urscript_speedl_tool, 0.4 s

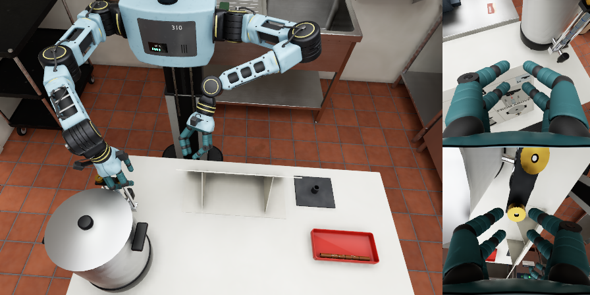R -273 782 427, 20 98 4, -20 0 98, 33, tips 19 -25 131, 19 25 131, -19 24 131, -19 -24 131. L -73 787 521, -28 71 -65, -92 -1 40, 17, tips 19 17 131, 19 -17 131, -19 -17 131, -19 17 131. Base. Camera 1984, 2 82 57, 100 -3 0

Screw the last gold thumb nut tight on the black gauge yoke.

speedl(in_tool([0.000, 0.000, 0.002, 0.01, 0.00, 0.07]), a=5) # right
rq_move(209) # right
set_thumb([0.000, 0.018, 0.000]) # right
set_index([0.000, -0.016, 0.000]) # right
set_middle([0.000, -0.011, 0.001]) # right
set_ring([0.000, 0.011, 0.001]) # right
speedl(in_tool([0.000, 0.000, 0.000, 0.00, 0.00, 0.00]), a=5) # left
rq_move(215) # left
set_thumb([0.000, 0.000, 0.000]) # left
set_index([0.000, 0.000, 0.000]) # left
set_middle([0.000, 0.000, 0.000]) # left
set_ring([0.000, 0.000, 0.000]) # left
set_base([0.000, 0.000, 0.000])
